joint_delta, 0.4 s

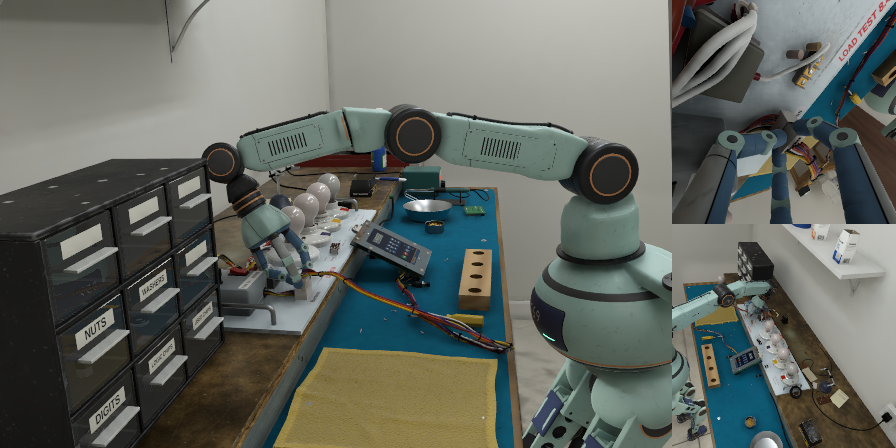R joints 2 63 32 14 107 -162, 569 41 973, -47 25 -85, -81 25 53, 16, tips 0 -5 140, 19 9 146, -21 5 146. Torso joints 286. Base. Camera 624 1166 1385, -11 -96 -27, -99 13 -4

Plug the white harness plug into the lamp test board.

R499500496498507500518t500522484i456476459m547480458
